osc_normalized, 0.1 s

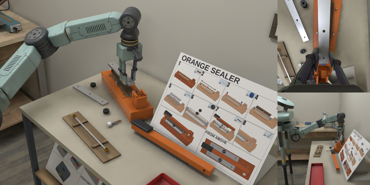R 756 -164 964, 3 4 -100, 95 -33 1, 30. Base. Camera -86 -970 1630, 63 56 -53, 68 -73 3

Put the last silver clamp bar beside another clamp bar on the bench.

[-0.108, 0.069, -0.034, 0.003, -0.004, 0.074, 0.65, 0.000, 0.000, 0.000]
